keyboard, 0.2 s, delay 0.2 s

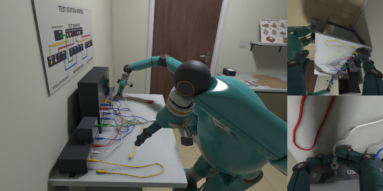R -184 580 1371, -32 95 -8, 6 -6 -100, 4, tips 0 -12 130, 12 8 130, -12 10 132. L 70 314 434, -12 90 41, -97 -1 -26, 126, tips 0 75 145, 12 -74 147, -12 -74 147. Base. Camera 613, 1 38 92, 100 -4 0

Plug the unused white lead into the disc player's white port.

R> a4 x4
